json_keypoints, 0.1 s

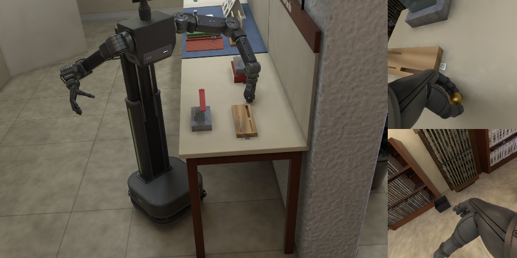R 234 -511 314, 79 39 -47, 27 -91 -30, 81, tips 13 -10 103, 18 89 104, 3 90 105, -11 90 102, -24 88 86. L 427 417 24, -8 48 -88, -14 86 48, 24, tips 13 -16 105, 20 -51 106, 6 -54 106, -8 -34 56, -18 -33 50. Base. Camera 1879 -1162 1246, -66 51 -55, 65 76 -7
{"right": {"points": [138.9, -557.5, 370.9, 219.9, -464.7, 329.2, 247.4, -556.7, 299.2], "thumb": [12.5, -10.4, 103.3], "index": [17.8, 89.0, 104.3], "middle": [3.3, 89.6, 105.3], "ring": [-10.6, 89.9, 102.2], "little": [-23.6, 87.9, 85.7]}, "left": {"points": [436.4, 360.3, 129.4, 423.8, 436.3, 34.9, 429.9, 398.4, 13.7], "thumb": [12.7, -16.0, 104.7], "index": [20.1, -51.1, 105.9], "middle": [5.6, -53.9, 105.6], "ring": [-8.4, -33.8, 55.6], "little": [-17.9, -33.0, 49.9]}, "base": [0.0, 0.0, 0.000]}

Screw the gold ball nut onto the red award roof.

{"right": {"points": [138.6, -557.6, 370.9, 219.7, -464.8, 329.2, 247.2, -556.8, 299.2]}, "left": {"points": [436.5, 360.3, 129.5, 425.0, 429.1, 30.9, 428.8, 405.7, 17.9], "thumb": [12.7, -24.2, 103.6], "index": [19.5, -49.4, 104.8], "middle": [5.6, -49.5, 104.5], "ring": [-8.4, -33.8, 52.6], "little": [-17.9, -33.0, 47.9]}, "base": [0.0, 0.4, 0.000]}
